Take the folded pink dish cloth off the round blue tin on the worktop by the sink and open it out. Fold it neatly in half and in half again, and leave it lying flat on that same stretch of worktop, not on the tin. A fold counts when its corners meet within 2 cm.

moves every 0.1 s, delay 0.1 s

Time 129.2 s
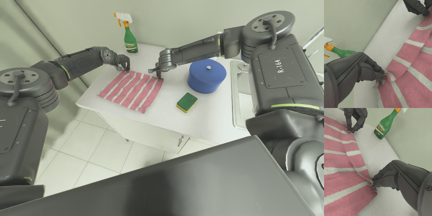C559 R494612376499600503472497596000t512533606i521541605m507542606r492536547l482535543e565535326 L445611390496598518448513416000t512467606i520458606m506457607r491464547l482465543e416550294

R501499503500486500500 L501499498505513507500
R502499505500481500500 L501499497506518510500
R503499505500480500500 L501499497507519511500
R503498505500480500500e507504499 L501499497507519511500
R503498505500479500500e507506499 L501499497507519511500
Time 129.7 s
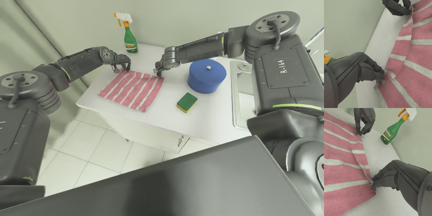C559 R495612377498600503452497588000t512533606i521541605m507542606r492536547l482535543e567535325 L445611390489596526431512429000t512467606i520458606m506457607r491464547l482465543e416553293

R503498505500479500500e505504499 L500499497507519511500
R503499505500480500500 L501499497507519511500
R502498505500480500500 L501499497507519511500
R502498505500480500500 L500499497507519511500
R502498505500479500500 L500500497507519512500
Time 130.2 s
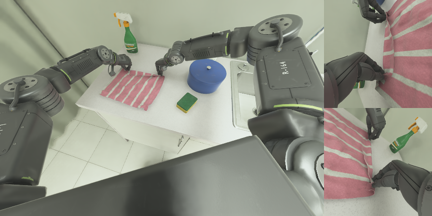C559 R496611380498600502428497569000t512533606i521541605m507542606r492536547l482535543e570537325 L445611390483590540412505452000t512467606i520458606m506457607r491464547l482465543e415555293

R502499505501479501500 L500499497507519512500
R503499505501479501500 L500499497507519511500e505501503
R503499505501479500500 L500499497506519511500
R503498504500479500500 L499499497507519511500
R502498504500480500500 L499499497506518511500
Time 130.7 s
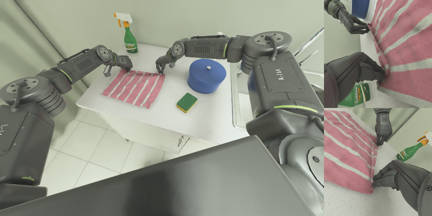C559 R496611383497600501411497545000t512533606i521541605m507542606r492536547l482535543e571545325 L445611390482583553403493479000t513467606i520457606m506457607r491464547l482465543e415557293

R502499502500486500500 L499499497505512508500
L499499498
L499499498501502501500
hold
hold
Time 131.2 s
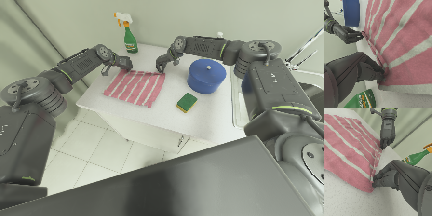C559 R497611384496600501405496530000t512533606i521542605m507543606r492536547l482535543e570550325 L445611390483578560401485492000t513467606i520456606m506456607r491464547l482465543e416557293

hold
R498491498500504499500 L500494498497496498500
R497483497500508499500 L501488497494492496500
R496475494500511499500e503475500 L500482496492490495500e504494504
R496471490500512499500 L499479494492489494500e500487503
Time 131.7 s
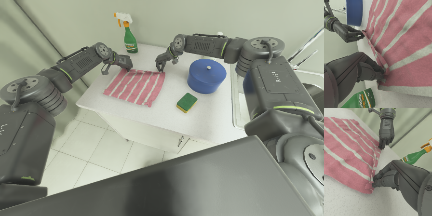C559 R496608384497600500407497536000t512533606i521542605m507543606r492536547l482535543e570548325 L445609390483581556402487488000t513467606i520457606m506456607r491464547l482465543e416556293

R494469485500512499500 L496478491492490494500
R493468480500512499500 L495477487491490494500
R491469473500512499500 L493478483491490494500
R489470468500512500500 L492479480491489494500
R486474462500512500500 L490483476492489494500
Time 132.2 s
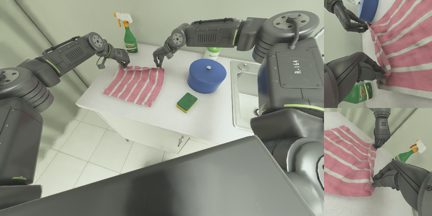C559 R494595377498600501415498552000t512533606i521541605m507543606r492536547l482535543e573534323 L444600386483589543404494474000t513467606i520457606m506456607r491464547l482465543e412549292

R484480457499512500500e496466493 L489486473492490494500
R482488453499512499500e492470494 L488491471491490494500
R482495452499512499500e489476496 L488496470491490494500
R483503452499512499500 L488502471491490493500
R483510454499512500500 L489506472491490494500
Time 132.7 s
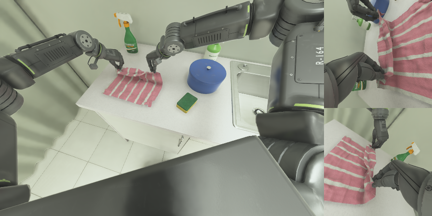C559 R487589359499600502425498566000t512533606i521541605m507543606r492536547l482535543e573520320 L439596374485595529408498460000t513467606i520457606m506456607r491464547l482465543e401543285

R485517457499513500500 L490511474491490494500
R486523462499513500500 L491514477491490494500
R488527468499512500500 L492518480491490494500
R490530474499512500500 L493519484491490494500e494507495
R493531480500512500500 L495520488491490494500e498506499
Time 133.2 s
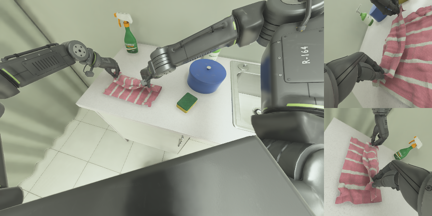C559 R481597342500600501438499579000t512533606i521541605m507543606r492536547l482535543e566521323 L435602364491599514415500447000t513467606i520457606m506456607r491464547l482465543e394543279

R496530485500512500500 L497520492492490494500
R498527491500512499500 L498518495492490494500
R499524494500512499500e481515506 L499516497492490494500
R500515497 L500510498
R500507498500504500500
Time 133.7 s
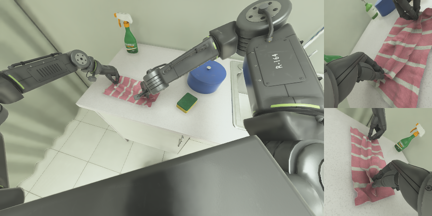C559 R479610337501600500453500588000t512533606i521541605m507543606r492536547l482535543e557530326 L434610361499600501424500435000t513467606i520457606m506456607r491464547l482465543e393546278

L501500499499499500500
L501499499
hold
hold
hold
R501500499
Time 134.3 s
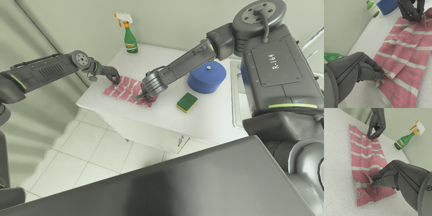C559 R479611337501600500455500589000t512533606i521541605m507543606r492536547l482535543e556530327 L434611361500600500425499433000t513467606i520457606m506456607r491464547l482465543e394547279

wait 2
R500501497 L498500493501504500500
R498501495500499501500 L496501487501507500500
R497502493500498501500 L494502483500510500500
R497502492 L494501483500510499500
R498502494500498500500 L496501488
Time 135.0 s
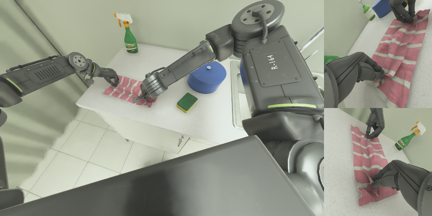C559 R479611336500600500454500589000t512533606i521541605m507542606r492536547l482535543e556531327 L432611357500600500420500440000t513467606i520457606m506456607r491464547l482465543e392548277

L498501493500504500500
hold
hold
hold
R501499499
R501498499 L501497499
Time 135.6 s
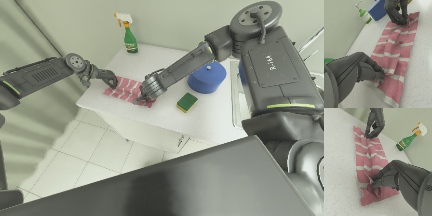C559 R478612335500600500453500588000t512533606i521541605m507542606r492536547l482535543e555532327 L431612355500600500417500444000t513467606i520457606m506456607r491464547l482465543e390549275

R501492499 L500491498500501500500
R501485499 L499485496
R501481498 L497482493500502500500
R501483496 L496484490500502500500
R500493495 L495494490500502500500
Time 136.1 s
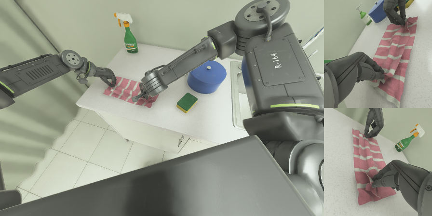C559 R478607335500600500453500588000t512533606i521541605m507542606r492536547l482535543e556529326 L431607354500600500416500445000t513467606i520457606m506456607r491464547l482465543e389548274

R499506494 L496505491
R499515496e493509503 L498515494e499505501
R500518498e494511503 L499517498
R501513500e496507502 L501513500
hold
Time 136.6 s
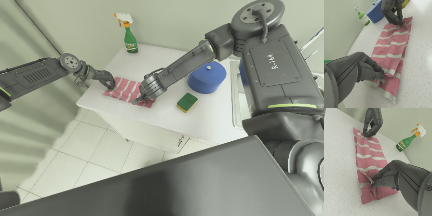C559 R478611334500600500453500588000t512534606i521541605m507540605r492536547l482535543e555530327 L429611352500600500416500446000t513467606i520457606m506456607r491464547l482465543e388548272

hold
hold
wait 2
R501500499 L500500499
R501501499 L501501499
R501502499
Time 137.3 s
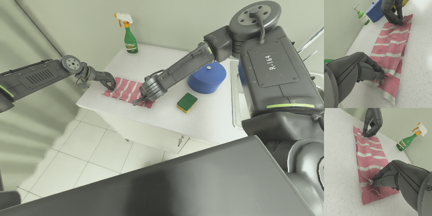C559 R478612334500600500453500588000t512534606i521541605m506540605r492536547l482535543e555532327 L429612352500600500416500446000t513467606i520457606m506456607r491464547l482465543e388549272

R501502499 L501502499
R500503499 L501502499
L500502499
hold
R501500500
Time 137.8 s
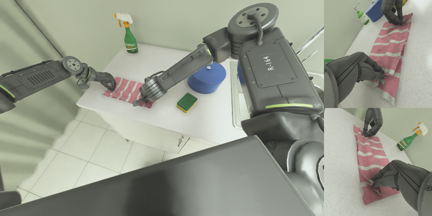C559 R478613334500600500453500588000t512534606i521541605m506539605r492536547l482535543e554533327 L429613352500600500416500446000t513467606i520457606m506456607r491464547l482465543e388550273

hold
hold
R501500498t502519494i497492497m498496497l500500501 L500501498t501483494i498506498m498507496r500500501
R502501497t501504498i500503500m499505499r500498502l501499503 L499501498t500498498i500494500m499495498r500500503l501501503
R502501496t501490500i501514501m500517501r500499504l501498506 L498500497t500517499i501482501m499484498r500502506l501502505
R503500495t501481499i499516500m501517501r500499505l500499504 L497500497t500522499i501476500m500480499r500502507l501502506
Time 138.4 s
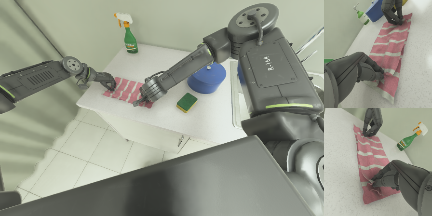C559 R478613333500600500453500588000t511535606i521543606m505542604r492535548l482534544e554533327 L429613352500600500416500446000t513466605i520456606m505454606r491464549l482465544e388550273

R503500495t501480498i498520498m500517501r500499504 L497500497t500525499i500476498m500479500l500501502
R503500496t501482497i498518497m499512500r500500502l500500501 L497500497t500514499i499480496m500488500r500501503l500500501
R503500496t500488497i499510499m499506500r500500502l500500501 L497499497t500505499i498487496l500500501
R503500496t500496500i500501501r500500502 L497499496t500502500i499497499r500500501
R503500495i501501501r500499503l500499502 L497499497t499500500i500504501
